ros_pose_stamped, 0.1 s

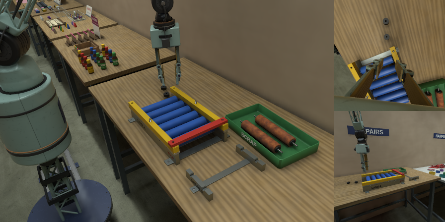R 608 -280 151, 0 -2 -100, 87 -49 1, 48. Base. Camera 71 -1301 715, 37 76 -54, 86 -49 -10
pose: {position: {x: 0.6084, y: -0.2797, z: 0.1511}, orientation: {x: 0.863, y: 0.504, z: -0.005, w: 0.006}}
gripper: {position: 0.0480}
base: {forward: 0.0000, left: 0.0000, turn_left: 0.000}

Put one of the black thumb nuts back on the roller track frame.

pose: {position: {x: 0.6206, y: -0.2300, z: 0.1348}, orientation: {x: 0.823, y: 0.569, z: 0.001, w: -0.001}}
base: {forward: 0.0000, left: 0.0002, turn_left: 0.000}
